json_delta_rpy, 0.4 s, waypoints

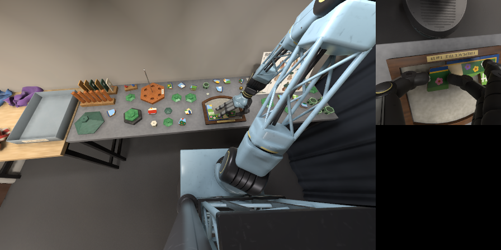R 463 -129 44, -15 20 -97, 9 98 19, 34, tips 0 -30 158, 30 100 174, 0 27 160, -30 110 169. Base. Head -2 63. Camera 3 201 802, 45 -1 -89, -3 -100 0

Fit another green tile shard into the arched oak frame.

{"arm": {"position": {"x": -1.1, "y": 1.2, "z": -10.1}, "rotation": {"roll": 0.0, "pitch": -0.4, "yaw": 0.0}, "grip": 0.13, "thumb": {"thumb_x": 0.0, "thumb_y": 3.1, "thumb_z": -1.0}, "index": {"index_x": 0.0, "index_y": 0.5, "index_z": -0.6}, "middle": {"middle_x": 0.0, "middle_y": -4.5, "middle_z": -1.8}, "ring": {"ring_x": 0.0, "ring_y": 1.4, "ring_z": -0.7}}, "head": {"pan": 0.1, "tilt": 0.0}}
